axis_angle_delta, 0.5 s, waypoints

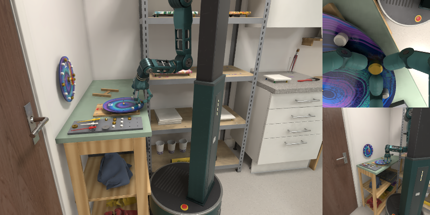R 232 182 895, 0 0 -100, -93 36 0, 24, tips 0 -21 136, 17 10 136, -17 10 136. Base. Camera -448 1109 1330, 47 -80 -38, -86 -50 0

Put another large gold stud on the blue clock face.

position: -0.8 3.1 4.1; gripper: 3.5; thumb: 0.0 -0.4 0.1; index: 0.5 0.4 0.0; middle: -0.5 0.4 0.0
base: 0.0 0.0 0.0
